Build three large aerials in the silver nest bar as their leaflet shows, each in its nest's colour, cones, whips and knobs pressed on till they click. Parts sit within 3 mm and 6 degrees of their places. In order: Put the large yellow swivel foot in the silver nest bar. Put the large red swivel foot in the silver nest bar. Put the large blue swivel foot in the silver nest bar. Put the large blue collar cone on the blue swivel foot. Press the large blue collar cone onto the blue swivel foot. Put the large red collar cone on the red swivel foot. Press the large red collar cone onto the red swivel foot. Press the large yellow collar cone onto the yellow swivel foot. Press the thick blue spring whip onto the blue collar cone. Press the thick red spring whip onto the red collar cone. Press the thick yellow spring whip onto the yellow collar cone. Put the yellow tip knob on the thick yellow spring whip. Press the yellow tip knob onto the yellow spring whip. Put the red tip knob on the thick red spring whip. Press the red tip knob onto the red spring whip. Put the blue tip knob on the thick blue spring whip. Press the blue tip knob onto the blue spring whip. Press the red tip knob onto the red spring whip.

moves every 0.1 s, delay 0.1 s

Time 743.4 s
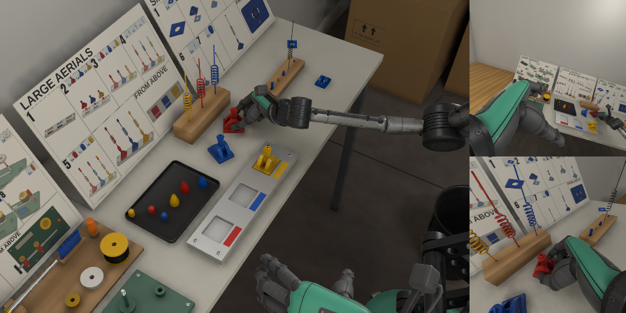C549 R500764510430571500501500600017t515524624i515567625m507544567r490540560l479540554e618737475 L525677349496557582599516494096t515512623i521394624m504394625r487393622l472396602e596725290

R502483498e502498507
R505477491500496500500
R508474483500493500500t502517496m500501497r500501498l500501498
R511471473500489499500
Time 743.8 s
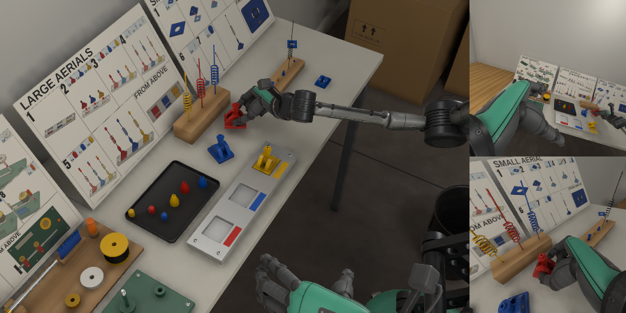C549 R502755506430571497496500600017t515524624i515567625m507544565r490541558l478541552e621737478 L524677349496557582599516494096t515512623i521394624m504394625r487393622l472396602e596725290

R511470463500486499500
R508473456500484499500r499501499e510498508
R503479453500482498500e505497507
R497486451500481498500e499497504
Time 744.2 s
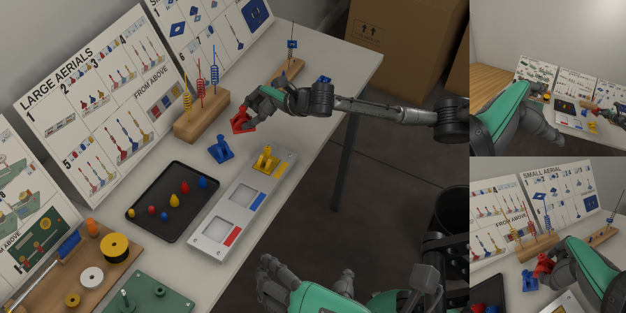C549 R505745488433572482474500597017t515524624i515567625m507545563r490542556l478541551e625736481 L525677349496557582599516494096t515512623i521394624m504394625r487393622l472396602e596725290

R492491450500481498500e494498502
R489498451501481499500
R487502453501480499500
R484506453500480499500
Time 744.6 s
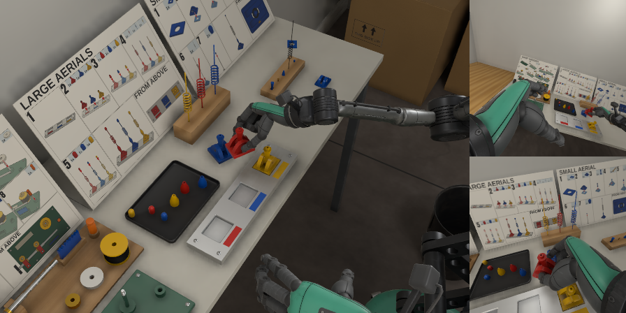C549 R501743467443574466448500586017t515524624i515567625m507545563r489543556l478542551e621736480 L525677349496557582599516494096t515512623i521394624m504394625r487393622l472396602e596725290

R483508453500481499500
R482511452501482499500
R482513452501482499500e478496493
R483514453501483499500e478495492
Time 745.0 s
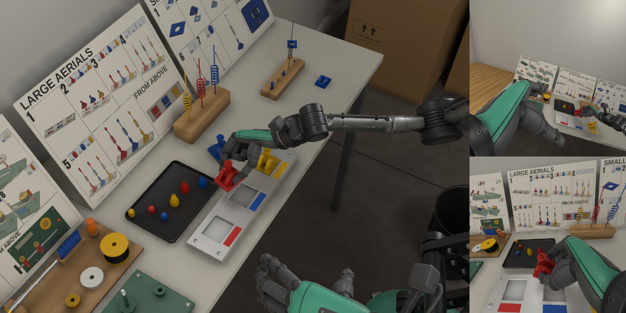C549 R495748446455576452427500569017t515524624i515567625m507545563r489543556l478542551e613735477 L525677349496557582599516494096t515512623i521394624m504394625r487393622l472396602e596725290

R485514455501485499500e479497489
R489514461501488499500
R492513469500492500500
R495511482500495500500
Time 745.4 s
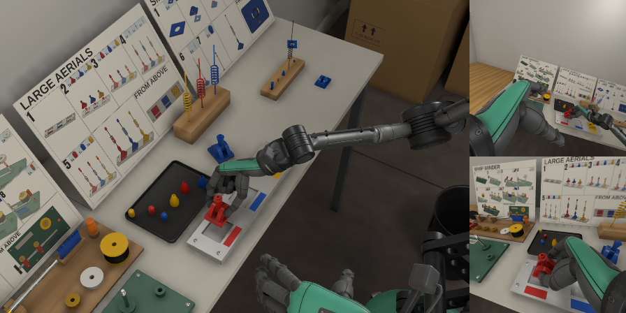C549 R490754429465577446416500555017t515524624i515567625m507545563r489543556l478542551e606734472 L524677349496557582599516494096t515512623i521394624m504394625r487393622l472396602e596725290

R498511492
R500508497
hold
hold
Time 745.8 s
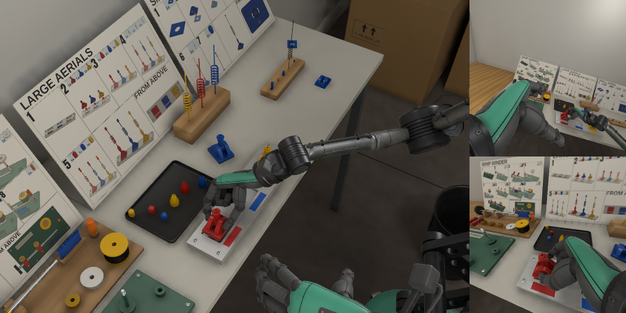C549 R490757427466577446415501553017t515524624i515567625m507545563r489543556l478542551e606734471 L525677349496557582599516494096t515512623i521394624m504394625r487393622l472396602e596725290

hold
hold
hold
R500500501
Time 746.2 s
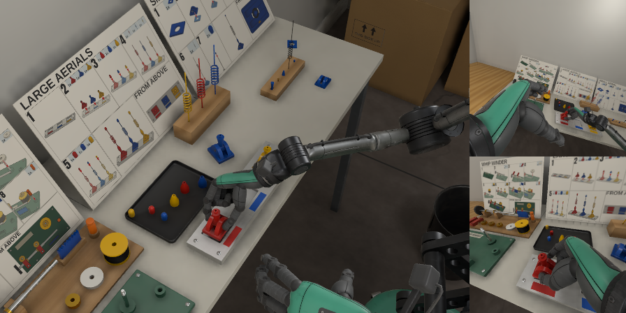C549 R490757427466577446415501553017t515524624i515567625m507545563r489543556l478542551e606734471 L525677349496557582599516494096t515512623i521394624m504394625r487393622l472396602e596725290

hold
hold
hold
R501500501
R501501502501500500500
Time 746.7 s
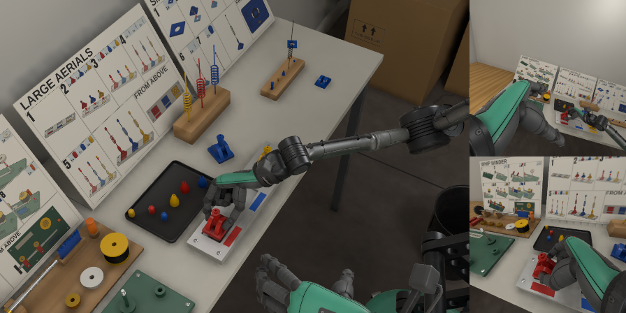C549 R490757427466577446415501553017t515524624i515567625m507545563r489543556l478542551e606734471 L525677349496557582599516494096t515512623i521394624m504394625r487393622l472396602e596725290

R500502502
R500503502501500499500
R500504501
R500504500
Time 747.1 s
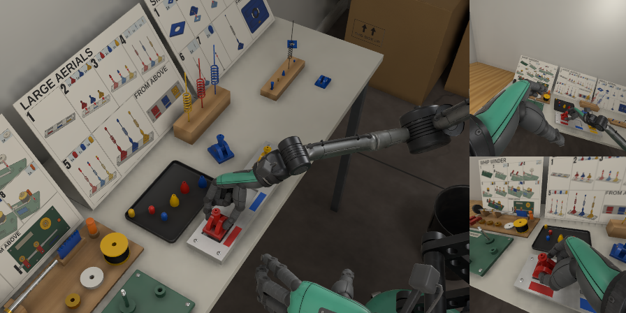C549 R490759428467578447415501553017t515524624i515567625m507545563r489543556l478542551e606734471 L525677349496557582599516494096t515512623i521394624m504394625r487393622l472396602e596725290

R499503498
R499502498
R499503499498500501500
R501504501496501503500
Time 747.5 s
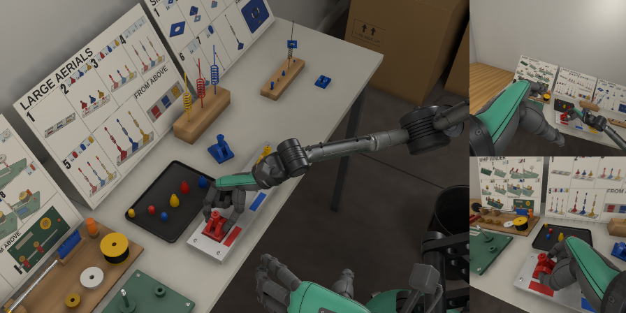C549 R489760428467578447415501553017t515524624i515567625m507545563r489543556l478542551e606735470 L525677349496557582599516494096t515512623i521394624m504394625r487393622l472396602e596725290

R502505503495501503500
R502504503495500503500
hold
R500500500499500501500
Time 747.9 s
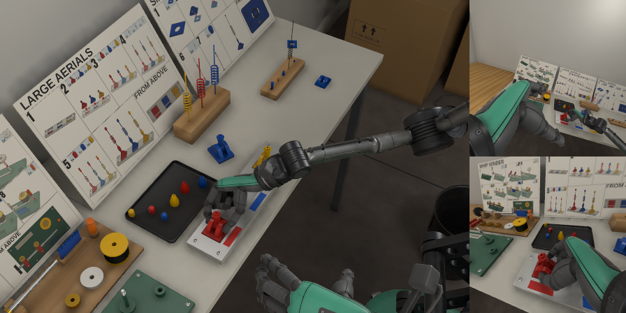C549 R490762428464573442416501554017t515524624i515567625m507545563r489543556l478542551e608736471 L525677349496557582599516494096t515512623i521394624m504394625r487393622l472396602e596725290

R500500500
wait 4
R500501499
hold
hold
Rt502513497i502488497
R500500500t500504499i500496499
R500499500t500499500i500501500
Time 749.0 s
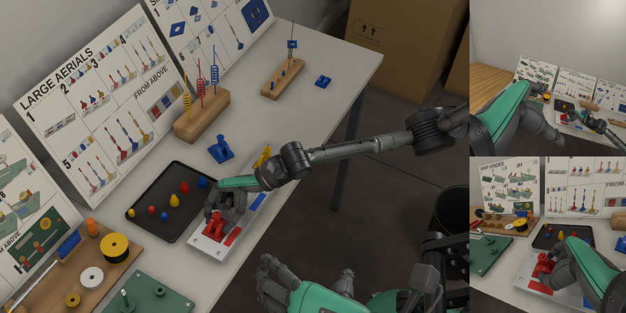C549 R490762428463572442416501554019t515523624i515569625m507545563r489543556l478542551e609736471 L525677349496557582599516494096t515512623i521394624m504394625r487393622l472396602e596725290

Rt500499500i500501500
Rt500498500i500501500
Rt500498500i500502500
Rt500494500i500506500m500500502r500499501l500499501
Rt500496500m500499506r501497503l500499504
Rm500498507r500498506l500499503
Rm500499507l501499505
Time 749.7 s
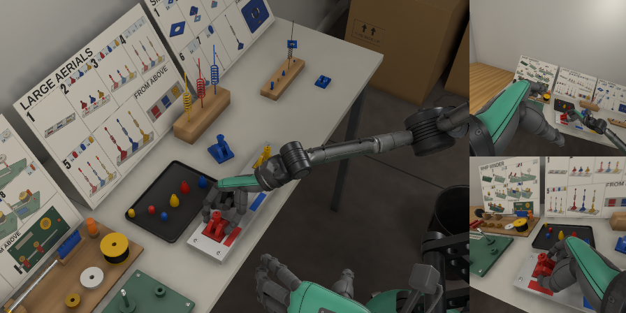C549 R490762428463572442416501554027t515518624i515575626m507544567r490540558l478540554e609736471 L525677349496557582599516494096t515512623i521394624m504394625r487393622l472396602e596725290

Rm499500505r500500503l501499504
Rm499500504r500500502l501499504
Rr500500502
Rr500500502
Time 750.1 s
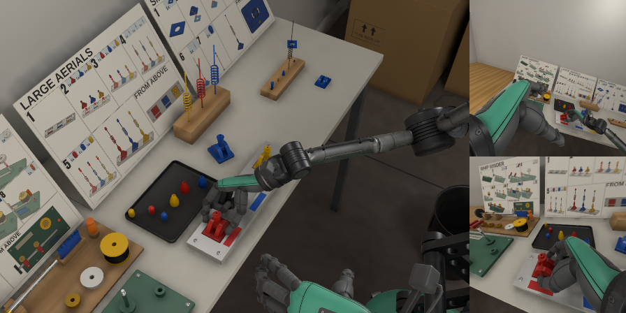C549 R489762428463572442416501554027t515518624i515576626m506543573r490540563l479539559e609736471 L525677349496557582599516494096t515512623i521394624m504394625r487393622l472396602e596725290

R501498501r500500502l500500501
R504493505r500500502
R507488511
R509483518500499500500
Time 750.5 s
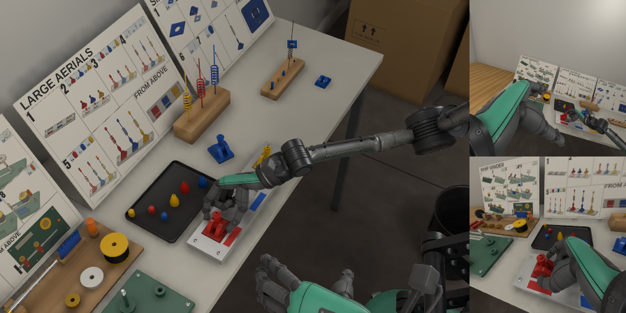C549 R491759430463572442416500554027t515518624i515576626m506543574r490540566l478539560e610736473 L524677349496557582599516494096t515512623i521394624m504394625r487393622l472396602e596725290

R509480525t500503500i500497500
R507481536501498500500t500505500i500495500e507486530
R505484545501498499500i500495500
R502486551501497499500t500504500i500494500
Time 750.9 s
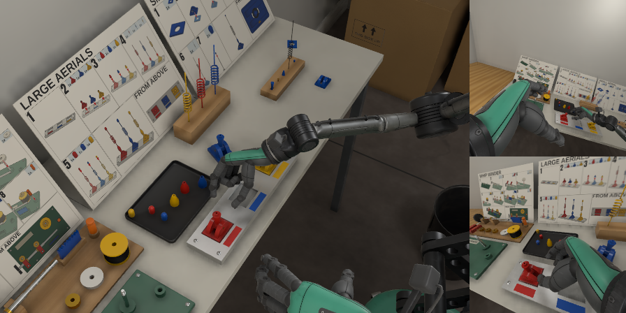C549 R494752444465573442415500552021t515522624i515572626m506543574r490540566l478539560e613731484 L525677349496557582599516494096t515512623i521394624m504394625r487393622l472396602e596725290

R501489552501497499500t500504500
R501491552501497500500t500501500i500498500
R501493552501497500500t500507499i500492498m500501499r500500499l501500499
R500496553501497499500t499500500i500498500m500501501r500501500l501500500
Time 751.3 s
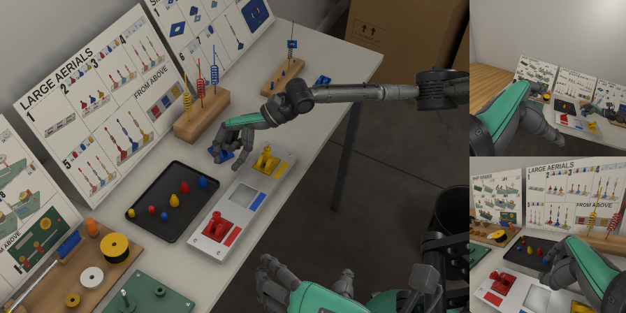C549 R494748466468574441412500548015t515525624i515567625m506543573r490540566l479539559e615723495 L525677349496557582599516494096t515512623i521394624m504394625r487393622l472396602e596725290

R500498553501497499500t500506499i500493499m500500499r500500499l500500499
R500501549501497500500t500499501i500503501m500500501r500500501l500500501
R500502545501498500500
R500504534
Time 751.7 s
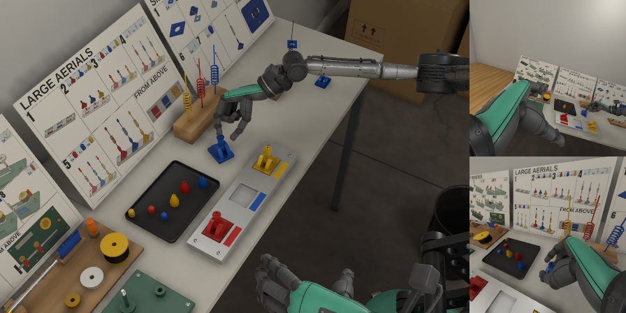C549 R494748487471575441410500544013t515527625i516566626m506543574r490540566l479539560e615717500 L525677349496557582599516494096t515512623i521394624m504394625r487393622l472396602e596725290

R499504522t500499500
R499503511
hold
hold
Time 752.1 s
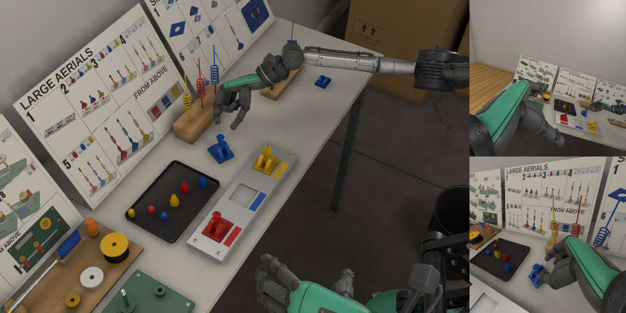C549 R494749493471575441410500544015t515526625i516567626m506544574r490540566l479539560e614716500 L525677349496557582599516494096t515512623i521394624m504394625r487393622l472396602e596725290

hold
R497506497
R494513494
R493515491
R493514491501500500500t500504500i499496500
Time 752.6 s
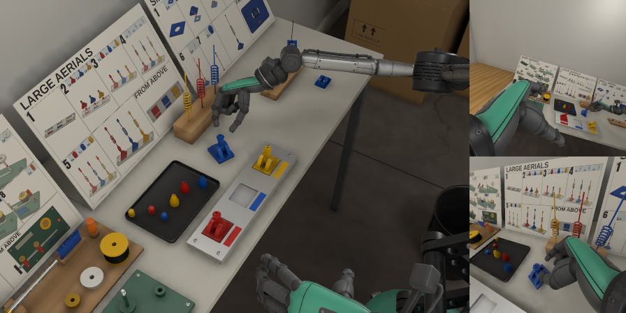C549 R492752492471575441410500544015t515526625i516567626m506544574r490540566l479539560e612718498 L525677349496557582599516494096t515512623i521394624m504394625r487393622l472396602e596725290

R494513491t500506500i500494500
R496511492i500494500
R498506495t500505500i501493500
Rt500505500i501494500
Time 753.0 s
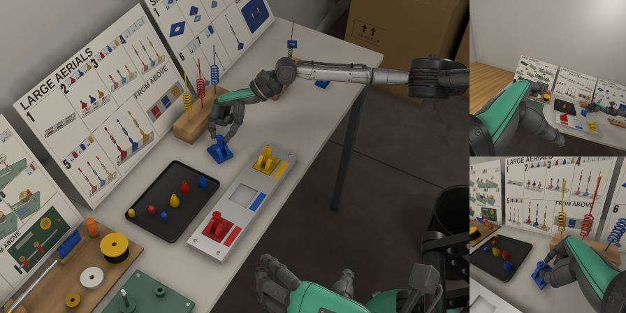C549 R490757488471576441410500544007t515531625i516561626m506544574r490540566l479539560e610720496 L525677349496557582599516494096t515512623i521394624m504394625r487393622l472396602e596725290

Rt500505500i501493500
Rt500503500
Rt500504499i500494498r500500499l500500499
Rt501509497i501491496m500500497r500500497l500500497
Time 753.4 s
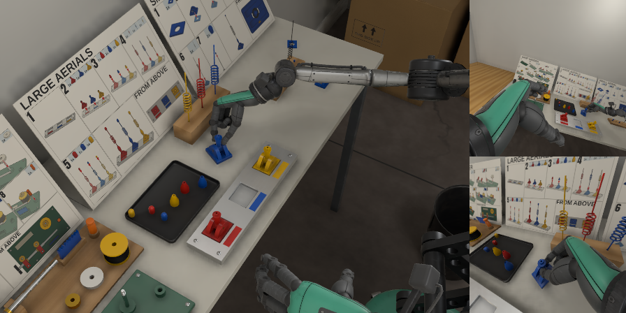C549 R490757488471576442410499544002t515534625i516557627m506544574r490540566l479539560e610720496 L525677349496557582599516494096t515512623i521394624m504394625r487393622l472396602e596725290

Rt501511496i502490496l501500497
Rt501513496i502489496m500500497r500500497
Rt500507498m500500497r500500497l501501497
Rt501507498i501493498m500500497r500500497
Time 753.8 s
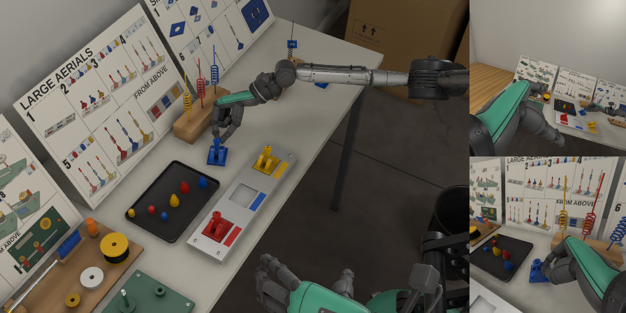C549 R490757488471576442410499544000t516540623i517551624m506544571r490540563l479539557e610720496 L525677349496557582599516494096t515512623i521394624m504394625r487393622l472396602e596725290

Rt500494501i499509501m500500504r500501503l500500502
Rt500488501i498514501l500500503
Rt500486501i498516501m500500502
Rm500500501r500500502l500500502
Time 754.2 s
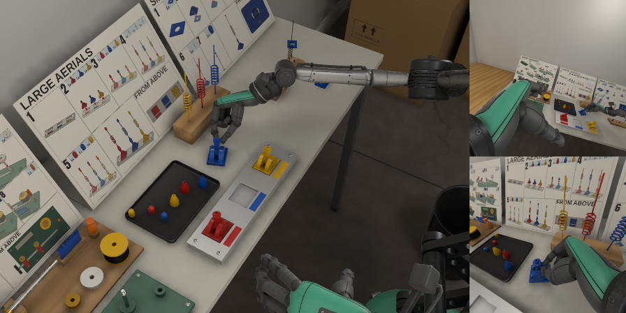C549 R490757488471576442410499544000t515535624i516557625m506543573r490540564l479540558e610720496 L525677349496557582599516494096t515512623i521394624m504394625r487393622l472396602e596725290

hold
hold
hold
hold
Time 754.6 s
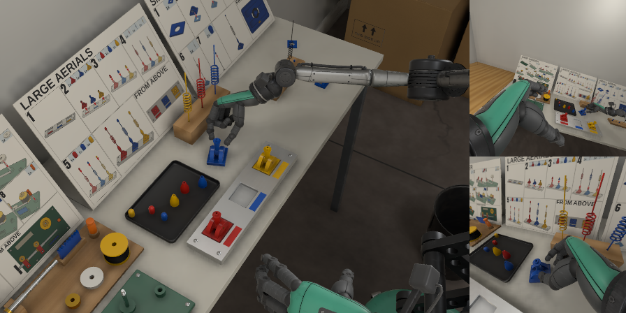C549 R490757488471576442410499544015t515525624i515567625m506544574r490541566l479540560e610720496 L525677349496557582599516494096t515512623i521394624m504394625r487393622l472396602e596725290

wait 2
R502493505
R504487509
R505487510500502500500
R504491506499504500500
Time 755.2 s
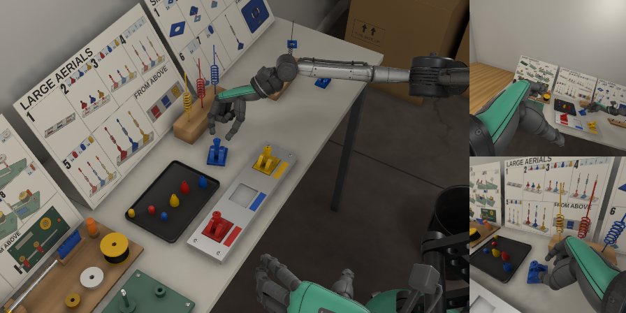C549 R491754490471576442410499545015t515525624i515567625m506544574r490541566l479540560e611719497 L525677349496557582599516494096t515512623i521394624m504394625r487393622l472396602e596725290

R505493503499508500500
R505494499499512501500
R507495497498515501500
R507496494498517501500e515508499
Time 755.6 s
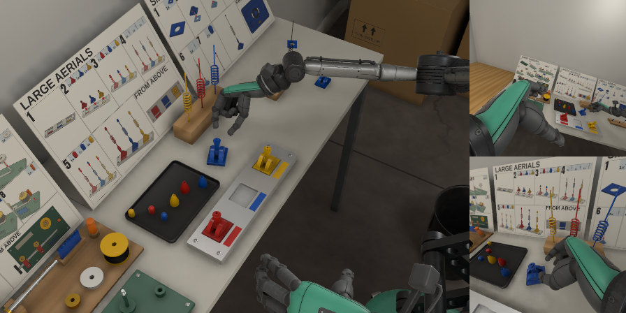C549 R493751491461574446419500559015t515525624i515567625m506544574r490541566l479540560e617720499 L525677349496557582599516494096t515512623i521394624m504394625r487393622l472396602e596725290

R507496493498518502500
R506497493498518502500
R506497493498517502500
R506498493498516501500
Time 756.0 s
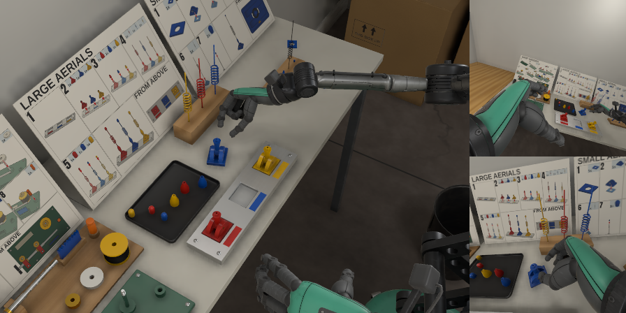C549 R495750489446572456437500578015t515525624i515567625m506544574r490540566l479540560e622726495 L525677349496557582599516494096t515512623i521394624m504394625r487393622l472396602e596725290

R504499494499512501500
R501500496500508501500
R500501497500504500500
R500501498499502500500
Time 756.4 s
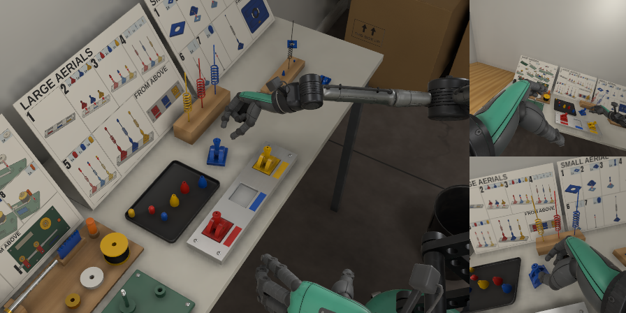C549 R496750488440571463448500585015t515525624i515567625m506544574r490540566l479540560e623730490 L525677349496557582599516494096t515512623i521394624m504394625r487393622l472396602e596725290

hold
hold
hold
R495505497500502500500
R489511494500503500500
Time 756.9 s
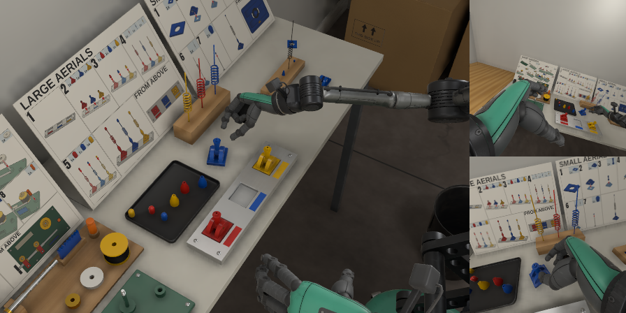C549 R496750487439571463448500586015t515525624i515567625m506544574r490540566l479540560e622731488 L525677349496557582599516494096t515512623i521394624m504394625r487393622l472396602e596725290

R487513492500503500500
R488512493t500503500i500497500
R489512494t500505500i500495500
R491510495i500495500
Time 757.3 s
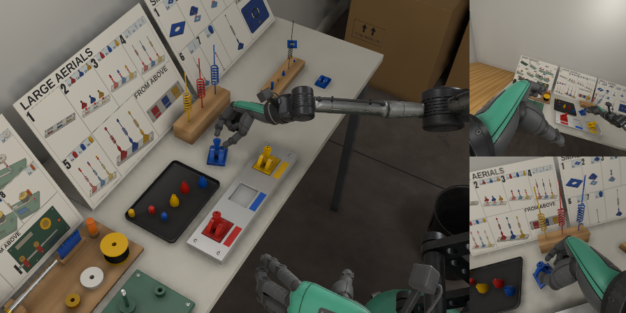C549 R491756485438571465451500587013t515527624i515566626m506543574r490541566l479540560e617733483 L524677349496557582599516494096t515512623i521394624m504394625r487393622l472396602e596725290

R495506497t499505500i500495500
Rt499504500i500495500
Rt500504500i501494500
Rt500504500i501494500
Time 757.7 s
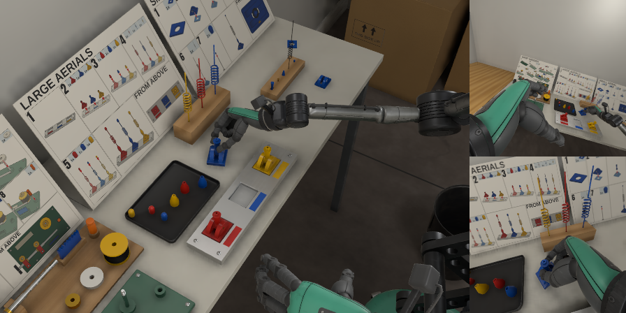C549 R489758484438571465451500587004t515532624i516560626m506543574r490540566l479540560e616733482 L525677349496557582599516494096t515512623i521394624m504394625r487393622l472396602e596725290

Rt500504500
Rt500504499i500495498
Rt501509497i501491496m500500497r500500497l500500498
Rt501513495i502487494
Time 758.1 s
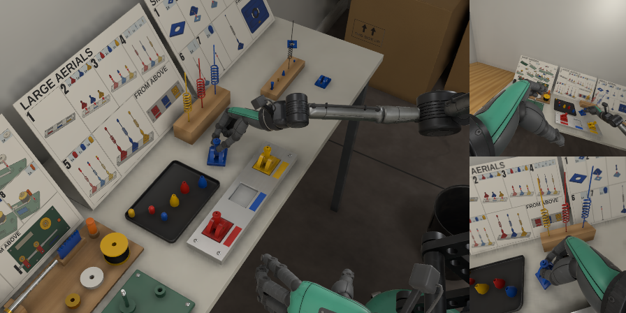C549 R489758484438571465451500587002t515534625i516557626m506543574r490541566l479540559e616733482 L525677349496557582599516494096t515512623i521394624m504394625r487393622l472396602e596725290

Ri502488495m500500497r500500497l501500497
Rt501513496i502488496m500500497r500500497
Rt502513496m500500497r500500497l501501498
Rm500500497r500500497l500500498
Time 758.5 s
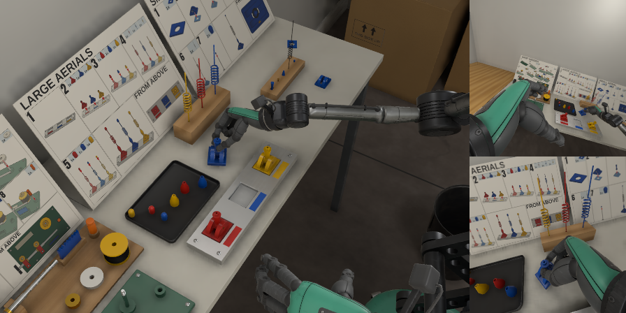C549 R489758484438571465451500587000t515535624i516556625m506544571r490540562l479540557e616733482 L525677349496557582599516494096t515512623i521394624m504394625r487393622l472396602e596725290

R500499500
Ri502487495m500500497r500500497l500500498
hold
R500499500
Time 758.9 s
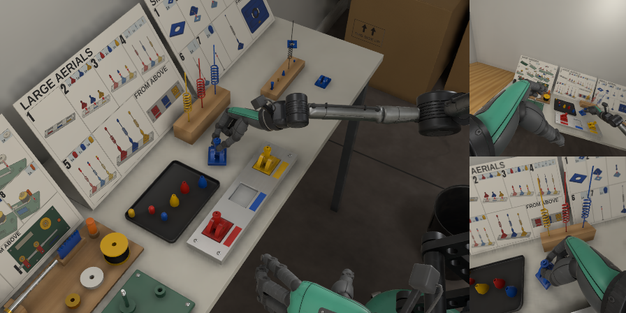C549 R489758484438571465451500587000t514535624i516557625m506544567r490540559l479540554e616733482 L525677349496557582599516494096t515512623i521394624m504394625r487393622l472396602e596725290

Rm500500497r500501498l500501498
hold
R500494500t502511497i502489496m500501498
R500485500t502510497m500501499r499501499l500501499e499496505
R501474499i501490497m500501499e497494507
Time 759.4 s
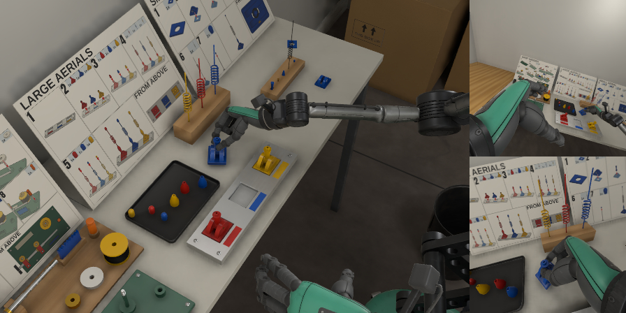C549 R489755483438570465451500587001t515535624i516556625m506545563r490541556l478541551e616733483 L524677349496557582599516494096t515512623i521394624m504394625r487393622l472396602e596725290

R502464497500501500500t502509497i501491497r499502499e496493508
R504456493501504499500
R507451486501508498500
R510454477501512498500t502509498
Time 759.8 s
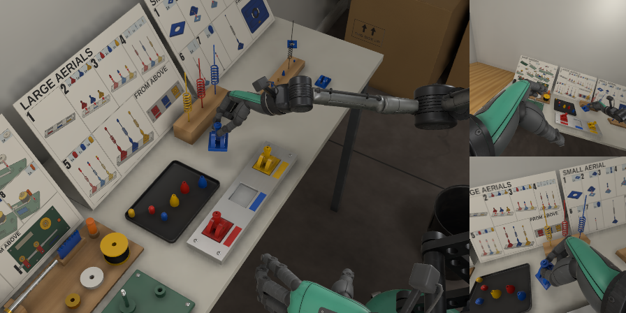C549 R491738481437571470457500590002t515535624i516557626m506545563r490543556l478542551e613731484 L525677349496557582599516494096t515512623i521394624m504394625r487393622l472396602e596725290

R513464470502514497500
R515482463502516497500e482504477
R516501458501517496500e485507472
R516518457501517496500t502509497e489510468
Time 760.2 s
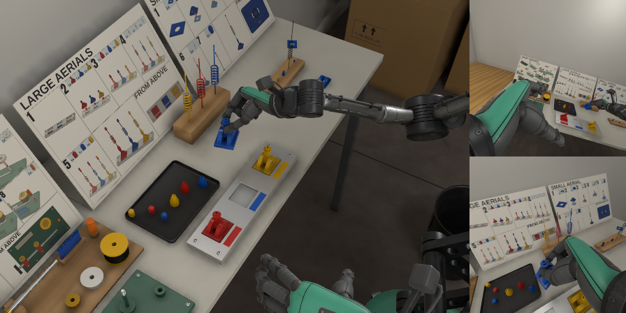C549 R497729467435575486478499598002t515534624i516557626m506545563r490543556l478542551e606733475 L525677349496557582599516494096t515512623i521394624m504394625r487393622l472396602e596725290

R515531458501517496500e494511465
R514537464501516497500e498510468
R511536471501512497500
R508531482500507498500
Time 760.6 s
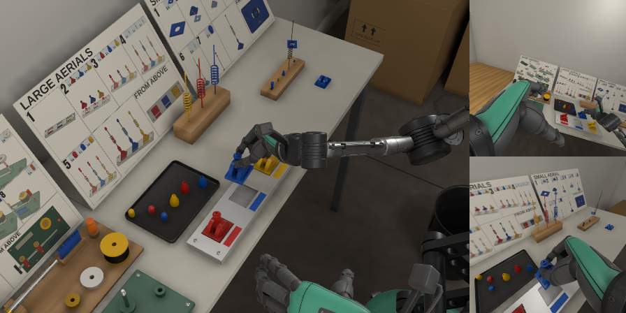C549 R503743453437578501500498600002t515534624i516557626m506545563r490543556l478542551e605737462 L525677349496557582599516494096t515512623i521394624m504394625r487393622l472396602e596725290

R504524491500503499500
R502516497
R500508499
hold
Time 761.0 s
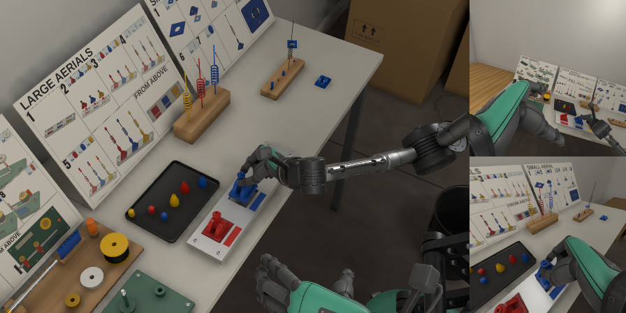C549 R504751450438578503502498600002t515534624i516557626m506545563r490543556l478542551e606738459 L525677349496557582599516494096t515512623i521394624m504394625r487393622l472396602e596725290

R500501500
hold
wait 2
R500500500501499499500
R500501500501498498500
